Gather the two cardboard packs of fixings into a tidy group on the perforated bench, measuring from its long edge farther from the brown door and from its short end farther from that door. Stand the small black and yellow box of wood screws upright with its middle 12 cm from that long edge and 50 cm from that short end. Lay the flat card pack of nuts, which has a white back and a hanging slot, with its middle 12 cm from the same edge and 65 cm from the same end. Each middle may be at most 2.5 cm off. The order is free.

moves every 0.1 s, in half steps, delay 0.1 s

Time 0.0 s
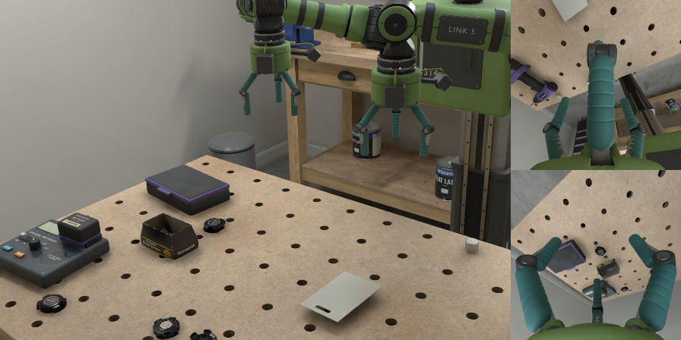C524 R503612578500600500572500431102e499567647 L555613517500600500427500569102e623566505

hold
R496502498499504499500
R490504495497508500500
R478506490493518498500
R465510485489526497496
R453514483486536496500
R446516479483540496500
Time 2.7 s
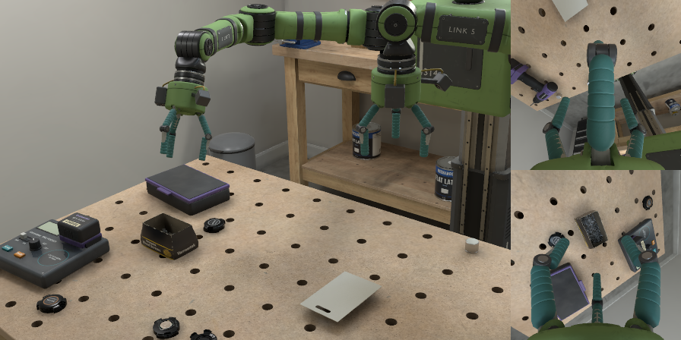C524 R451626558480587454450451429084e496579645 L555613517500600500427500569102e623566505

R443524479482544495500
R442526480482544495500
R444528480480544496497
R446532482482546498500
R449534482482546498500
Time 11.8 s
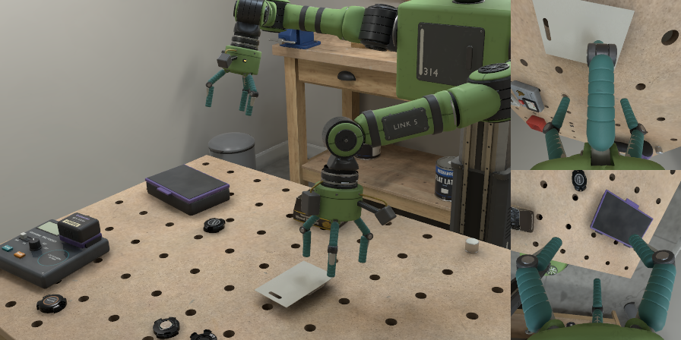C524 R479619605475594476405472488101e508580686 L524657494489597480517522596102e598590517

L469496504480540507500
L469496504480540507500
L469496504478540506500
L469494504480542505500
L469494504480540505500e501494499
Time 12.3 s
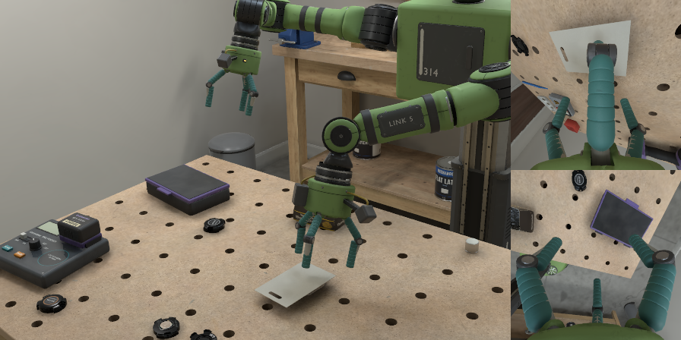C524 R479619605475594476405472488101e508580686 L516656495476592470545538581102e599590517

L471496504483536505500e501494499
L477498502486528505500e501492499
L483498502490522504500e501496499
L489498502494514503500
L493498501496508501500
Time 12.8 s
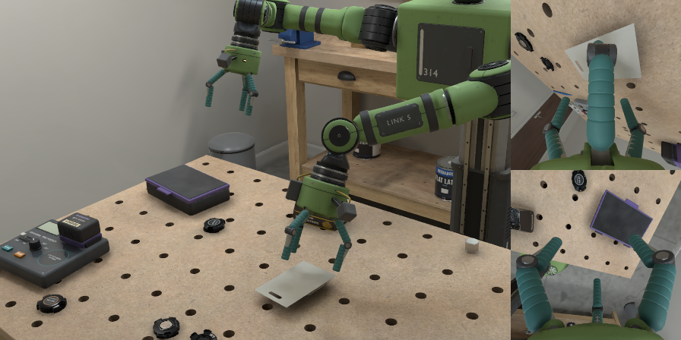C524 R479619605475594476405472488102e508580686 L511655496466588466561548563102e599589517

hold
hold
hold
hold
L494504503498500504500
L487510506495500507500
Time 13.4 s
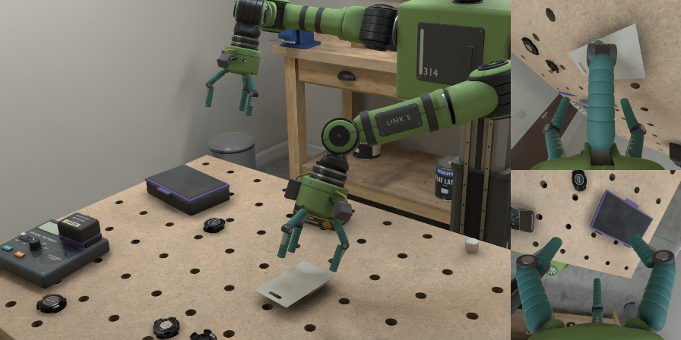C524 R479619605475594476405472488101e508580686 L510655496464587465563550559102e599589517

L480528505492500510500
L477544499491500511500
L479552492491500508500
L484548488
L489536491
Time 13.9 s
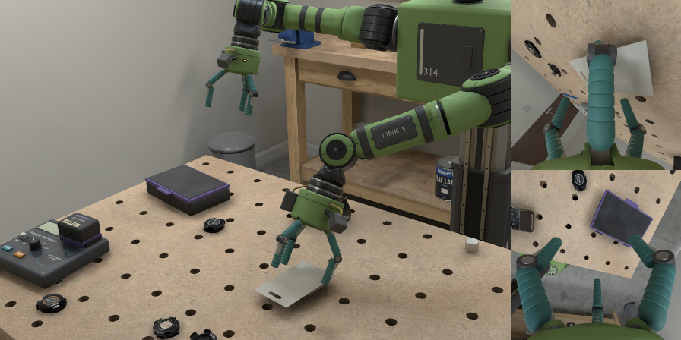C524 R479619605475594476405472488101e508580686 L506662496458582461560557556102e597593519

L493524493
hold
L499506499
hold
L500502500500500500487
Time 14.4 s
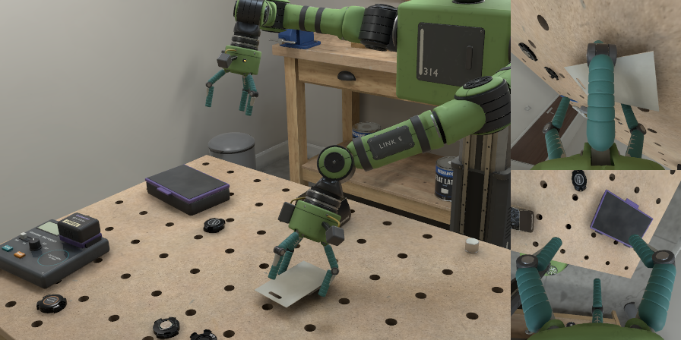C524 R479619605475594476405472488101e508580686 L505666495458582461560558556102e595597521

L500500500
hold
hold
L500498500
L500490500
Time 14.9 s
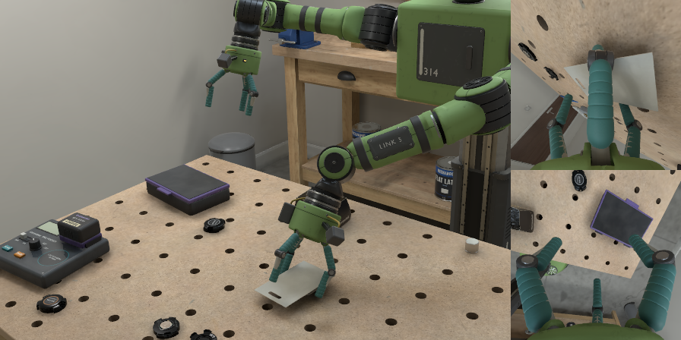C524 R479619605475594476405472488101e508580686 L505666495458582461560558556092e595597521

L500478500
L504456504
L511444509
L516450515
L520468519
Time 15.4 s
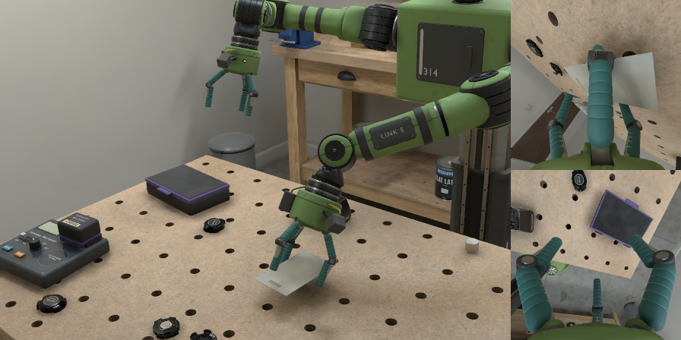C524 R479620605475594476405472488101e508580686 L506659496458582461560558556092e596594519

L516486515
hold
hold
hold
L511500509e507490493
L523498522e515482487
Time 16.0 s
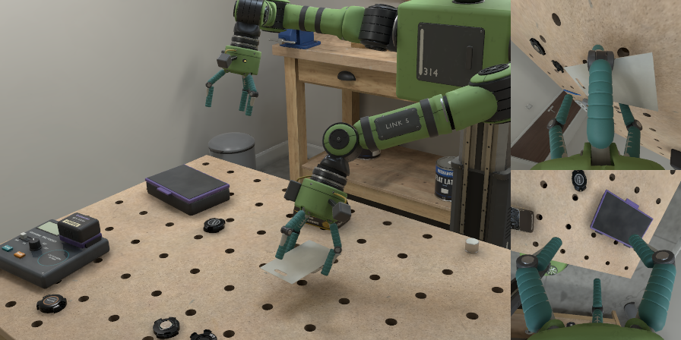C524 R479619605475594476405472488101e508580686 L508657498458582461560558556092e599590516

L547498544500498500500
L568500563
L585500579501496499500
L596500589501496499500
L601500594501494499500e538482476
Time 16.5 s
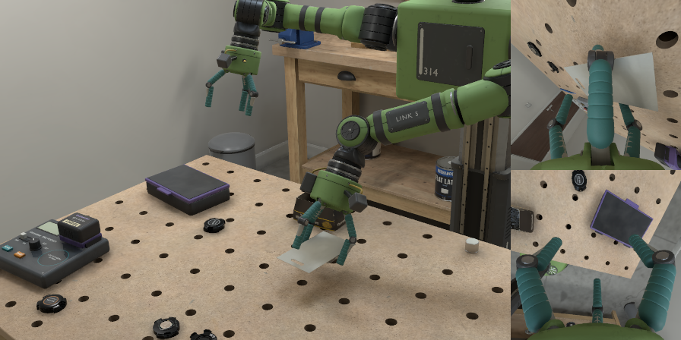C524 R479619605475594476405472488101e508580686 L518656507458582460559558556092e605587511

L603500596e528484483
L601502594500496500500
L599506591500496500500
L591514583
R500500500 L577526571500496497500
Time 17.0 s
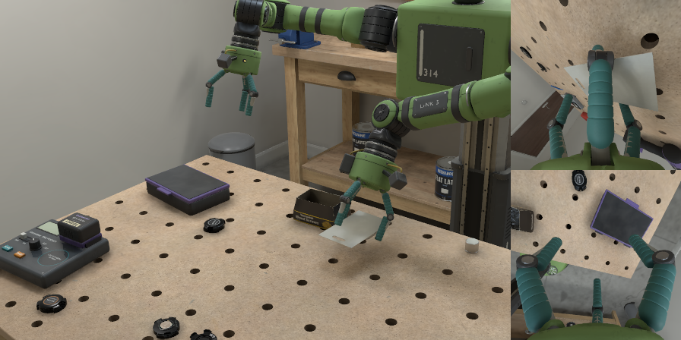C524 R479620605475594476405472488102e508581686 L538657526459581459557558558092e612584507

L557538551
L536546534
L519542518e491522505
L508534509501500499510
hold
